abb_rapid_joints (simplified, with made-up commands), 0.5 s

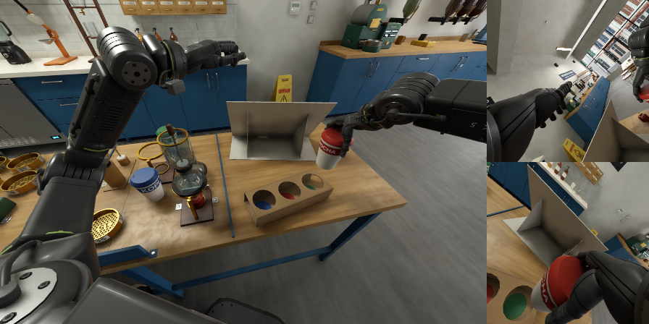R joints 122 41 -116 99 -92 52 -139, 582 -135 1031, 1 0 -100, 94 34 1, 81, tips 13 -6 104, 18 95 100, 3 86 106, -11 84 103, -23 85 87. L joints 64 53 -23 121 66 -61 21, 529 173 1204, 59 -36 -72, -59 42 -69, 0, tips 54 -80 67, 19 -68 89, 4 -71 93, -11 -66 89, -26 -58 77. Torso joints 656. Base. Head 16 44. Camera 133 23 1330, 69 20 -70, 28 -96 0
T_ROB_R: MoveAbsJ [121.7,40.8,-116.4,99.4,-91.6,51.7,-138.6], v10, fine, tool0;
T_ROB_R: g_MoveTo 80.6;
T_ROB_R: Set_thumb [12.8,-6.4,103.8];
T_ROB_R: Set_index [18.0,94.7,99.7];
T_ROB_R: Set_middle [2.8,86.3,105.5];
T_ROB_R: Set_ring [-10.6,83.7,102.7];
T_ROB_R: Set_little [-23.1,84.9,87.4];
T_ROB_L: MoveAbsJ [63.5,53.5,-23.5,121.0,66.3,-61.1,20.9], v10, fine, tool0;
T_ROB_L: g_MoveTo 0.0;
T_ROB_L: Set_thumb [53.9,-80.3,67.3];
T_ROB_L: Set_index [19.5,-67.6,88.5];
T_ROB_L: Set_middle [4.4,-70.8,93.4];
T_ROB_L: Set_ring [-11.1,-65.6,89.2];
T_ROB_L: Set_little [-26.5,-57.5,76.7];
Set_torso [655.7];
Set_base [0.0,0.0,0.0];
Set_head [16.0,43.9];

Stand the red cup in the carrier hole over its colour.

T_ROB_R: MoveAbsJ [121.1,37.5,-114.2,113.4,-94.1,46.8,-136.3], v300, fine, tool0;
T_ROB_R: g_MoveTo 69.3;
T_ROB_R: Set_thumb [9.8,7.6,105.8];
T_ROB_R: Set_index [16.8,86.8,103.0];
T_ROB_R: Set_middle [3.0,77.7,106.1];
T_ROB_R: Set_ring [-9.9,81.5,102.9];
T_ROB_R: Set_little [-23.1,85.2,87.7];
T_ROB_L: MoveAbsJ [63.6,53.4,-23.5,121.0,66.2,-61.1,20.9], v10, fine, tool0;
T_ROB_L: Set_thumb [54.3,-80.0,67.3];
T_ROB_L: Set_index [19.4,-67.7,88.5];
T_ROB_L: Set_middle [4.5,-70.8,93.3];
T_ROB_L: Set_ring [-10.9,-66.3,89.6];
T_ROB_L: Set_little [-26.2,-57.7,76.6];
